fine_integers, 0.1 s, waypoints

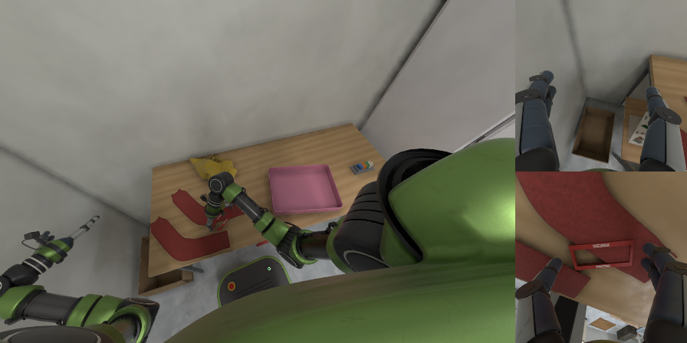R 406 38 35, 0 -1 -100, 57 -82 1, 116, tips 0 -67 146, 12 66 146, -12 66 146. L 519 549 171, 85 8 -51, 8 -100 -2, 126, tips 0 75 145, 12 -74 147, -12 -74 147. Base. Camera 98 -24 821, 51 -21 -84, -37 -93 0
40635,3782,3455,29900,9302,-6,11567,0,-6676,14562,1152,6580,14647,-1151,6621,14634,51867,54915,17117,-26802,-911,-15200,12610,0,7519,14543,1151,-7409,14653,-1152,-7409,14653,0,0,0

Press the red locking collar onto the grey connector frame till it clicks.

40417,3381,2442,29898,9304,-6,11499,0,-6613,14559,1151,6581,14712,-1152,6529,14694,51872,54822,17175,-26799,-906,-15197,12610,0,7520,14542,1152,-7410,14652,-1152,-7410,14652,-2,76,2
